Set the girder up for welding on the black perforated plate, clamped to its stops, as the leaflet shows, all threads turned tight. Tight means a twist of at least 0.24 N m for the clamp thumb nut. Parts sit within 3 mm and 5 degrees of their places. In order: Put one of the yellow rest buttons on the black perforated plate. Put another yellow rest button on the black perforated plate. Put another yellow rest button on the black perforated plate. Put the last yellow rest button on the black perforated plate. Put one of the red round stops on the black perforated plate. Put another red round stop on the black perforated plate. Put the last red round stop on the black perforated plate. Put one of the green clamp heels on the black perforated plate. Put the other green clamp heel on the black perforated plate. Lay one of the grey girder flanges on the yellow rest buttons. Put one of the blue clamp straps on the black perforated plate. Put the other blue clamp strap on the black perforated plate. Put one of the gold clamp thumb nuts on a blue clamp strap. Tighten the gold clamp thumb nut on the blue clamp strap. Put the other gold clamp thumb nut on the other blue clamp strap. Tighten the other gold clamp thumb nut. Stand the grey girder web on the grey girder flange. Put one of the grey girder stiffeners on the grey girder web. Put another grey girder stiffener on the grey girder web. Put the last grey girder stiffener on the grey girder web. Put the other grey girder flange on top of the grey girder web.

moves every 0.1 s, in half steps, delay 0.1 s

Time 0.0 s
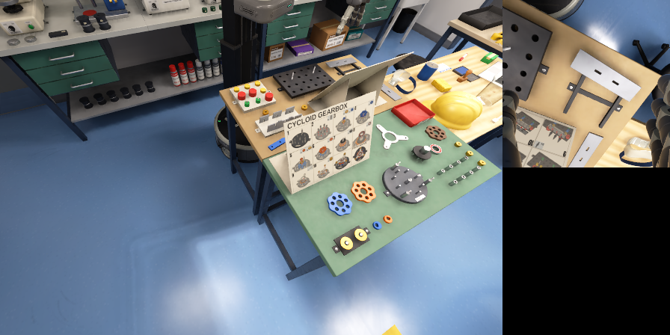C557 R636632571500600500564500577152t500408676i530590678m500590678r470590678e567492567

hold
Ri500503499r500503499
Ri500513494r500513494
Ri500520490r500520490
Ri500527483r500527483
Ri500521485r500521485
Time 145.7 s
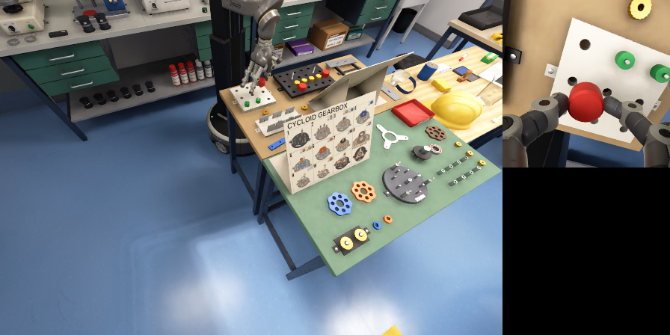C557 R527663493500600499441499419038t500468676i530599675m500529678r470603674e550509540

R619488536502404500500
R621494535502404500500
R621496533502406500500
R621498535500406500500
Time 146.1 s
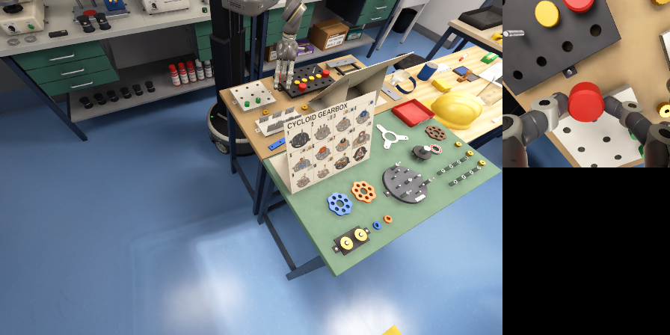C557 R553661500499600500510500401038t500468676i530599675m500529678r470603674e555506550

R621498535500406498500
R621498535502406498500e528508527
R621500533502406500500e531514524
R621504535500406500500
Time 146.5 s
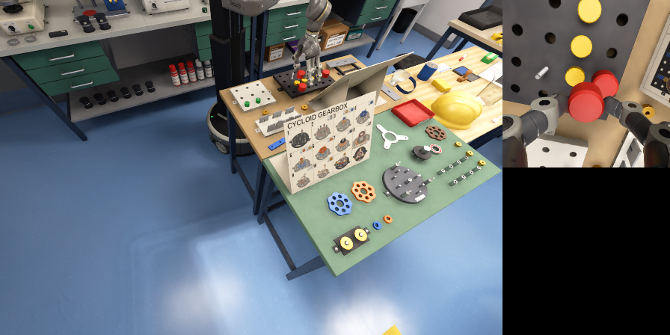C557 R580661508499600500574500433038t500468676i530599675m500529678r470603674e561508556

R619508536500408500500
R615516534500408500500
R608526530502416498500
R578532521502440498500
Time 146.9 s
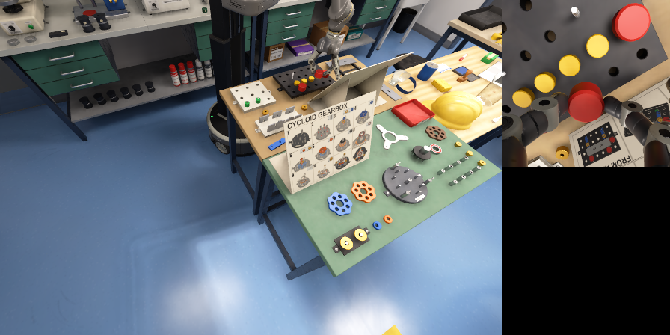C557 R606665516499600500600501497038t500468676i530599675m500529678r470603674e568514557

R541532512500466498500
R515520505500486498500
R504504501
hold
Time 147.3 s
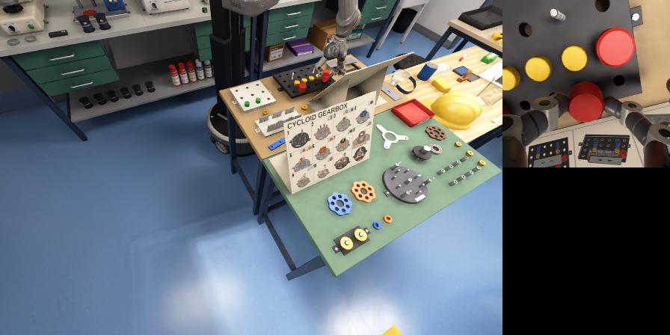C557 R612670517499600500599501513038t500468676i530599675m500529678r470603674e572519555

hold
hold
hold
R500502498
R500506498
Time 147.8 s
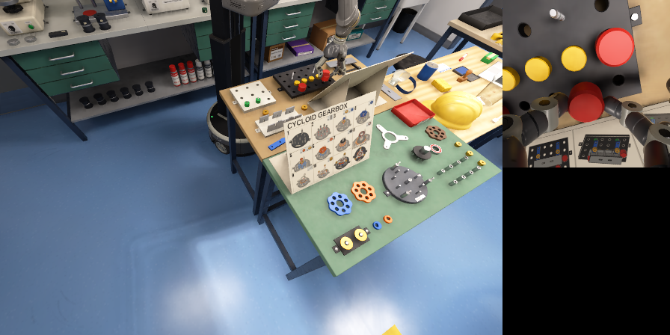C557 R611670517500600500599500513038t500468676i530599675m500529678r470603674e572519555

R500512498
R500514500
R498516500
R498516500
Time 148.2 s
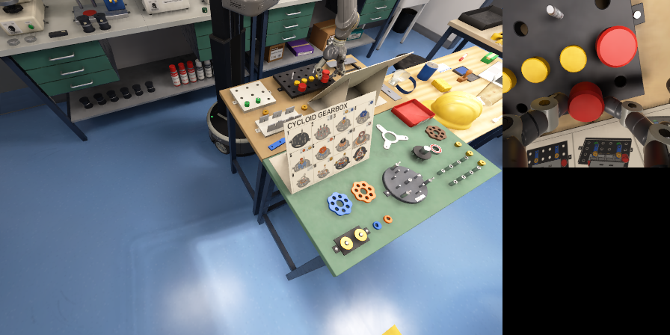C557 R611673517500600500599500512037t500468676i530599675m500529678r470603674e573521554

R500512500
R500506498
hold
hold
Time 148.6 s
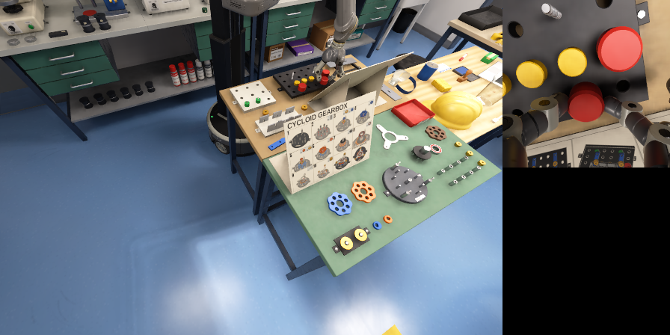C557 R611676517500600500599500512037t500468676i530599675m500529678r470603674e574523553

R500502500t500509497m500486496r500504498
Rt500503499m500495499r500502499
R500500500t500499500m500501500r500499500
Rt500498500m500502500r500498501
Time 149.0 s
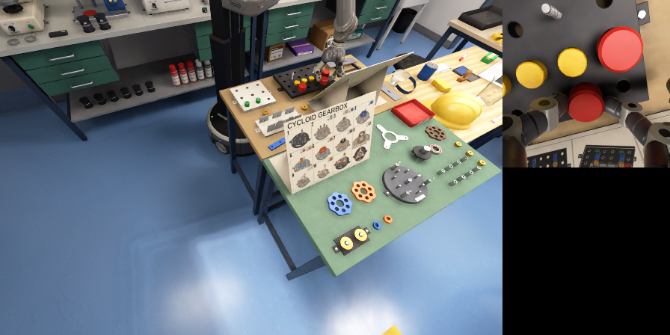C557 R611676517500600500599500512039t500467676i530599675m500529678r470605673e574523553

Rt500497500m500503500
Rt500496500m500504500r500497502
Rt500496500i500513492m500505500r500511493
Ri500516490r500516488
Ri500516490r500513491
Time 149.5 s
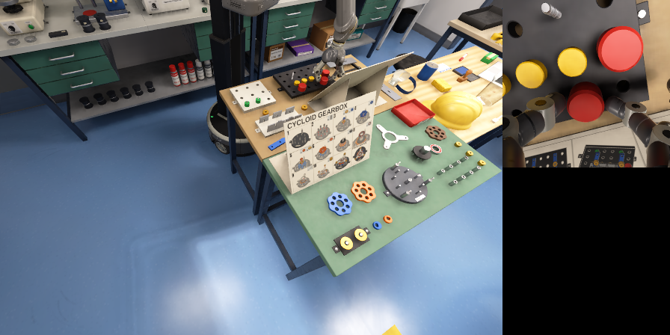C557 R611676517500600500599500512049t500463676i530605671m500535678r470608671e574523553

Ri500514489
Ri500510492r500511491
R500498498i500507494
R500494498r500505495
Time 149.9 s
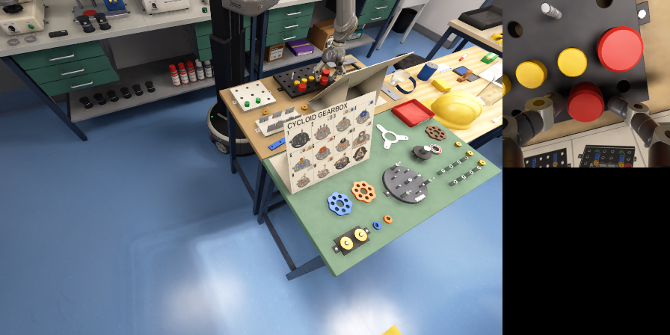C557 R611676517500600500599500512051t500462676i530622659m500536678r470620661e574523553

R500488500r500503497
R500484500i500501499
R500474500
R496468499
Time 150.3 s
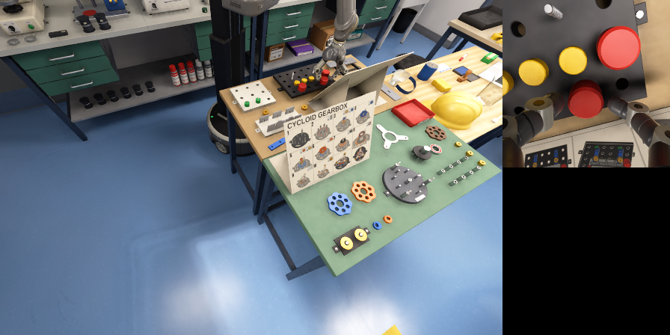C557 R611673517500600500599500512051t500462676i530624657m500536678r470624657e572520554

R473466489500504500500
R446470476500506500500e471468496
R419478463500508500500
R401486454500510500500
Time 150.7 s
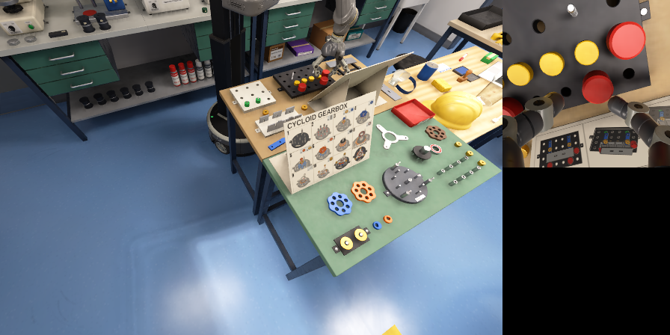C557 R603666513500600500600500510051t500462676i530625657m500536678r470624657e566513553

R392492448500512500500
R390496448502512502500
R390498450502512502500
R390498450500512500500
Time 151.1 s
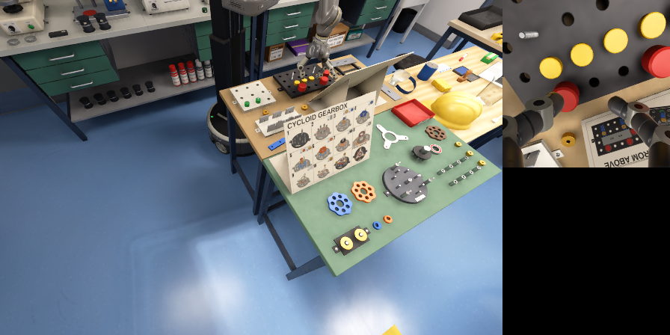C557 R580665502500600500600500501051t500462676i530625657m500536678r470624657e553509542

R390498450498512500500
R390500448500512502500
R390500448500512502500
R390502448500512500500
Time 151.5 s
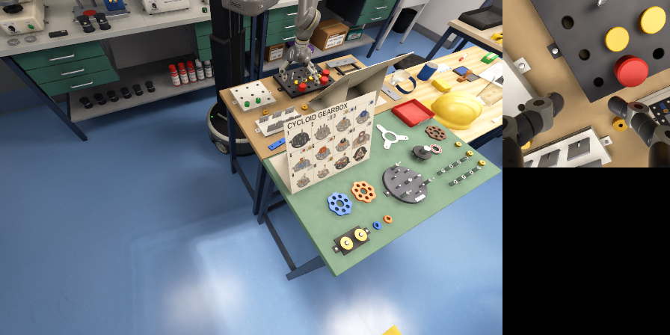C557 R555665491500600500600500492051t500462676i530625657m500536678r470624657e540507533

R390502450500512500500e446504464
R390504450500512500500
R395510451500512502500
R401516454500512502500
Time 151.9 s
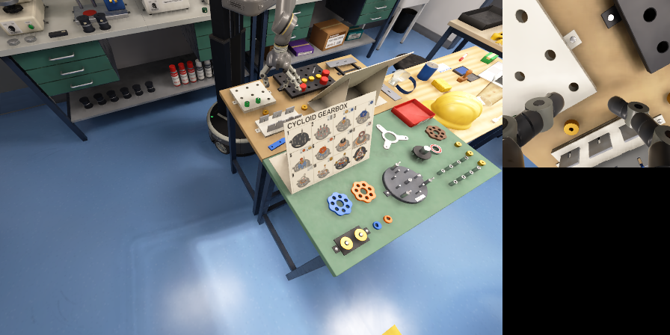C557 R534665481501600500599500484051t500462676i530625657m500536678r470624657e530508527

R426520466498508500500
R455522478498504500500
R480514492
R495504497
